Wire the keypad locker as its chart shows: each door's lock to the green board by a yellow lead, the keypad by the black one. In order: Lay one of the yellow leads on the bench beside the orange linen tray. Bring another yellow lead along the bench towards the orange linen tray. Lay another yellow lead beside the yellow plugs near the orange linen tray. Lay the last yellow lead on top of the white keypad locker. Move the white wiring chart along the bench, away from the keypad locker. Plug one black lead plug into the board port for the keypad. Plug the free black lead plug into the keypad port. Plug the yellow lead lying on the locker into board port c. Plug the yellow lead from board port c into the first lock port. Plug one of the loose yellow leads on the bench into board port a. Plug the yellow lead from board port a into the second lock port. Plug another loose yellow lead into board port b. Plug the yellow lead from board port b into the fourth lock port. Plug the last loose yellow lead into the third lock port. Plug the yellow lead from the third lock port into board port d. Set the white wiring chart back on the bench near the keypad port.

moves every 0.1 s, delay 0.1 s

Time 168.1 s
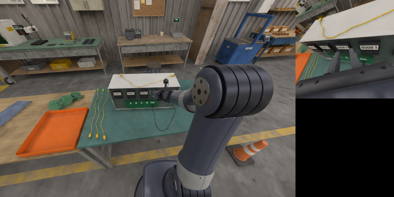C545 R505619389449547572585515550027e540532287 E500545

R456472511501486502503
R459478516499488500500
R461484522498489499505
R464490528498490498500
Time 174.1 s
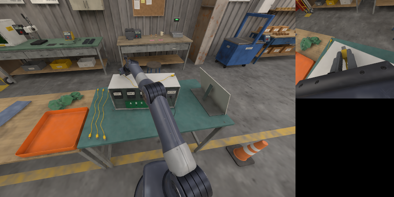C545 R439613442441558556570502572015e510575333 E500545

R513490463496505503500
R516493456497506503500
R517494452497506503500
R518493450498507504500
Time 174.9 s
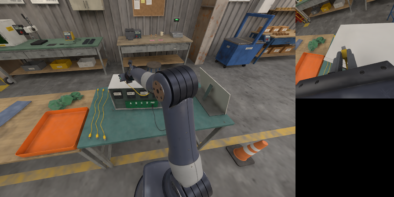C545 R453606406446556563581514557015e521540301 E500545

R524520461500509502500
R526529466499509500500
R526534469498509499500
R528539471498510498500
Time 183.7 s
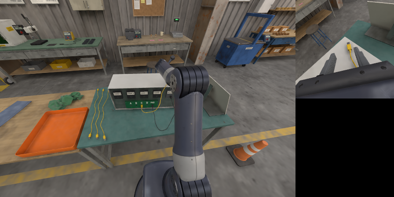C545 R546607438541558571587499451051e535548316 E500545

R515514512500502500500
R508512507
R504509503
R501504500
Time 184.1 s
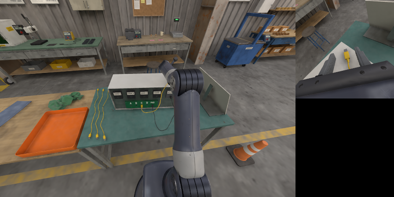C545 R553613444543558569585500447055e536554323 E500545

R500501499
hold
hold
R501499499501500500478
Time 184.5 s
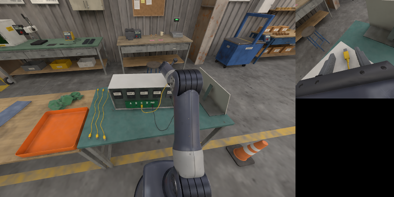C545 R553615445543558569585500447055e537554324 E500545

R501501499
R501503500500499500500
R502504501500498500500
R502504501
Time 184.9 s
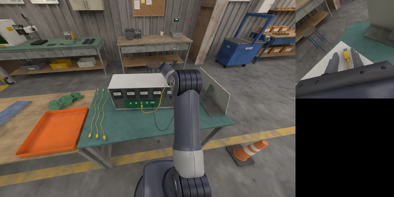C545 R553616445542558570586500448033e537555324 E500545

R502505500500498500500
R501504501
R502504500501499500500
R501504500
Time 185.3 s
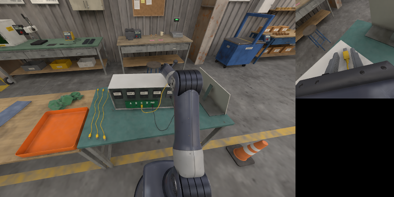C545 R554618446541557571587500450033e537555325 E500545

R501504499
R501504499
R501505499
R501505499
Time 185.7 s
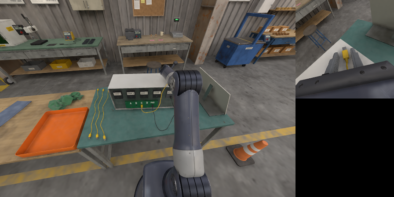C545 R554620446541557572587500450033e537556326 E500545

R501505499
R501505499
R501499499
hold
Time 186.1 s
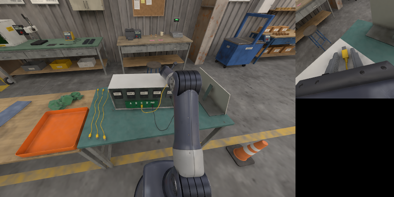C545 R554621447541556572587500450033e537557327 E500545

R500499499
hold
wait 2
R501499499500500500467
hold
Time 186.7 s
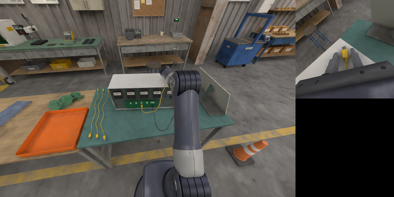C545 R554621447541557572587500450032e537557326 E500545

hold
hold
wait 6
R501499498
hold
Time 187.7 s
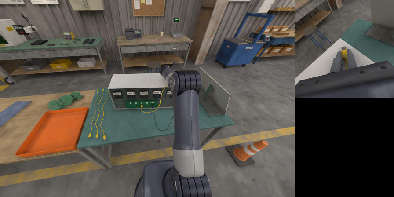C545 R554621447541557571587500450015e537557326 E500545

hold
hold
R500494499
R500488498
R498483493500499500500
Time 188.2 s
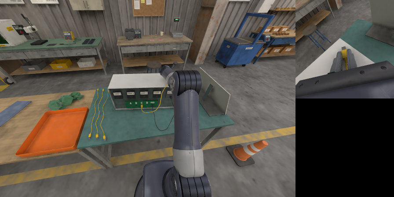C545 R554621446541557571587500450015e537556326 E500545

R495480487500498500500
R491479477500497500500
R488480469500495500500
R485485460500494500500
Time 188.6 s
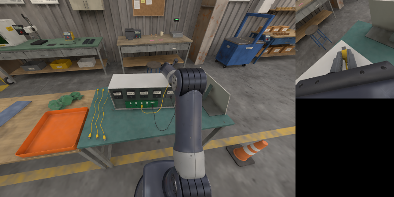C545 R552613441539557573588500453015e537550319 E500545

R482490453500493500500
R480493450500493500500
R479494448499492500500
R480495448499492501500
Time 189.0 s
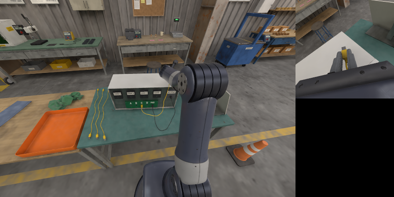C545 R545608422531556577593500462015e537538302 E500545

R480495447499493501500
R479495448499493500500
R480496450500492500500
R482501453500492500500
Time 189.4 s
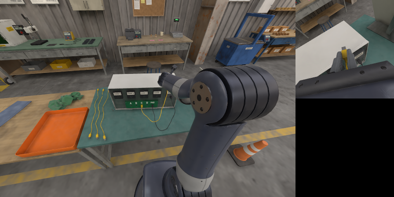C545 R537606399523557579596500473015e538531281 E500545

R485506458499493500500
R487513466500494500500
R490519473500494500500
R493524481499495500500
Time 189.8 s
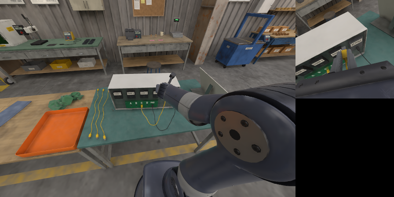C545 R530608381514556581599500483015e541528266 E500545

R495526487499496500500
R496527490500496500500
R497525491500496500500
R498523492499496501500
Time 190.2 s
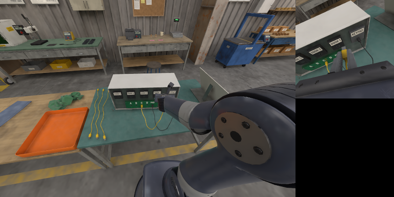C545 R528619374509556582599499490015e541528267 E500545

R498523493499497501500
R497524496500497500500
R495523501500496500500
R493523510500495500500
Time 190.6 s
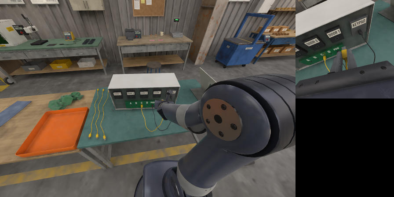C545 R526629372504557582600500495015e539529274 E500545

R492522519500494500500
R492521528500494501500
R493520533500495501500
R495516533500496500500
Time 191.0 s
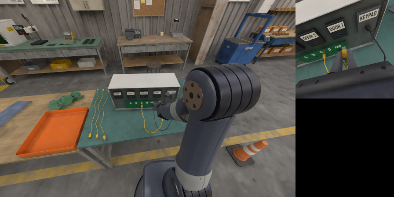C545 R523639379497557582600500503015e535533290 E500545

R497512529
R498508522500499500500
R499504515
R500501508
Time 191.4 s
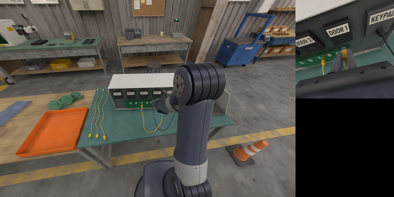C545 R520645392494557582600500507015e534539302 E500545

R501500502
hold
hold
hold
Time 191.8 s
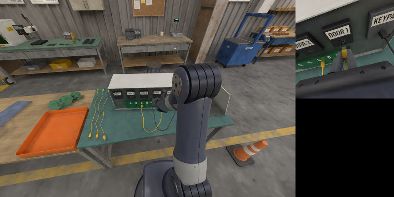C545 R520646394494557582600500507015e533540304 E500545

R500499502
R500500504
R500500505
R500499505
R500499505
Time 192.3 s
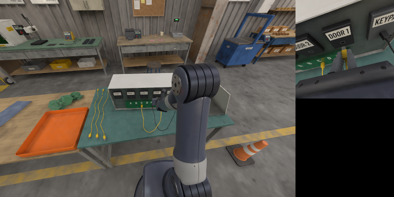C545 R520646396494557582600500507015e533540305 E500545

R501500505
R501500505501500500500
R500500505
R500499505
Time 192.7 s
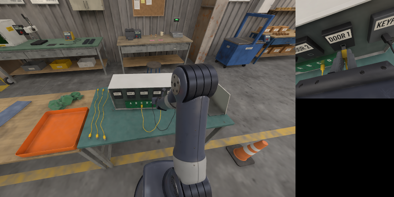C545 R520646398494557582600500507015e533541306 E500545

R500499505
R501499505
R501499505
R500499507
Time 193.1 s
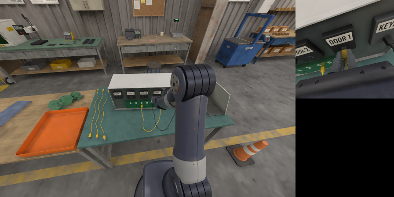C545 R519646401494557582600500507015e533542308 E500545

R500500508
R500500508
R500500510
R500500511
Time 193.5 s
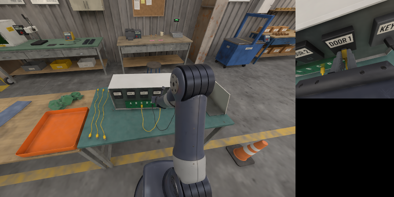C545 R519646402494557582600500507015e533542309 E500545

hold
hold
R501499504
R501499502
